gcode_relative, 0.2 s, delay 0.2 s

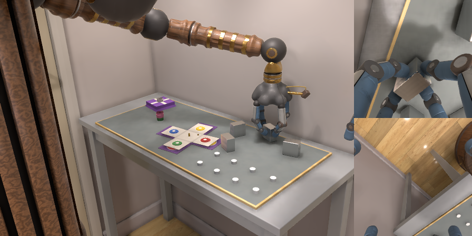R 483 -573 241, 0 0 -100, 0 100 0, 195, tips 0 -110 179, 109 0 179, 0 109 179, -109 0 179. L 727 -83 50, 0 0 -100, -37 -93 0, 43, tips 0 29 178, 21 0 179, -1 -33 179, -22 0 178. Camera -241 -773 598, 57 72 -39, 76 -64 -7

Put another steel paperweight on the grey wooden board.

T1 G91 G1 X0.0 Y0.1 Z0.0
T2 G91 G1 X0.5 Y0.0 Z-0.9 A0.0 B0.0 C0.0 S27.8
T2 M100 (thumb) 0.0 14.2 9.4
T2 M100 (index) 19.3 0.2 19.0
T2 M100 (middle) 0.1 -20.5 17.5
T2 M100 (ring) -19.1 -0.4 17.5
